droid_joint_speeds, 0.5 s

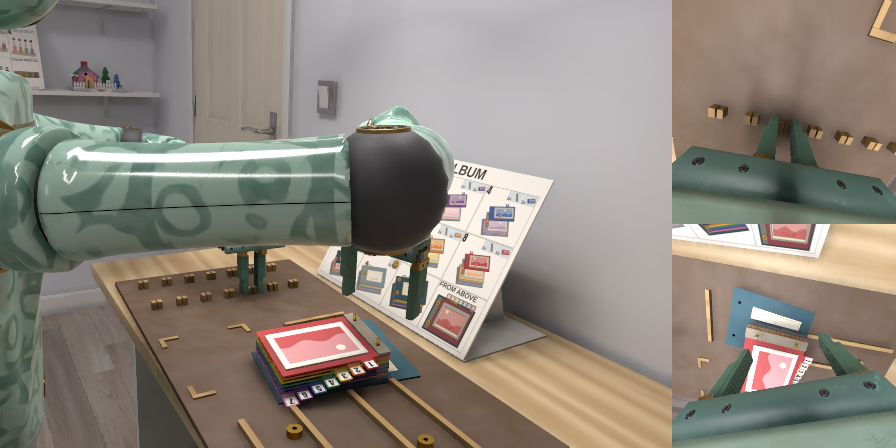R joints 110 40 -94 97 -117 101 5, 556 -178 116, 6 8 -100, 36 -93 -5, 92. L joints 91 36 -85 101 -135 108 -61, 515 146 25, 0 -1 -100, -100 3 0, 17. Torso joints 219. Camera 111 -741 401, 53 81 -25, 84 -54 5

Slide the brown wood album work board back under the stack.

[-0.02, -0.38, 0.02, -0.29, -0.07, 0.19, 0.69, 0.17, -0.03, 0.21, 0.05, 0.01, 0.02, -0.01, -0.18, 1.00, 0.000]
